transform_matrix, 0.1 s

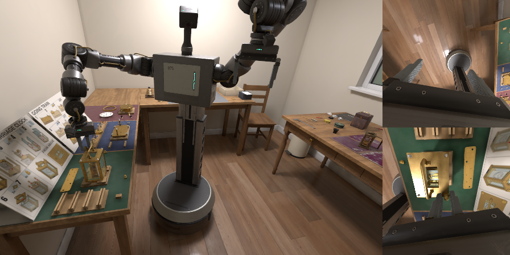R 560 -316 152, -1 2 -100, 67 -74 -2, 19. L 425 375 513, 0 0 -100, 0 -100 0, 110. Base. Camera 1091 357 647, -85 -25 -46, -31 95 5
right matrix: 0.738 0.675 -0.008 0.560 0.675 -0.738 0.017 -0.316 0.006 -0.018 -1.000 0.152; gripper: 0.019
left matrix: 1.000 0.000 0.000 0.425 0.000 -1.000 0.000 0.375 0.000 0.000 -1.000 0.513; gripper: 0.110
base: 0.000 0.000 0.000

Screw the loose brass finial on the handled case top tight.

right matrix: 0.293 0.956 -0.006 0.560 0.956 -0.293 0.018 -0.316 0.016 -0.011 -1.000 0.152
left matrix: 1.000 0.000 0.000 0.425 0.000 -1.000 -0.001 0.375 0.000 0.001 -1.000 0.514
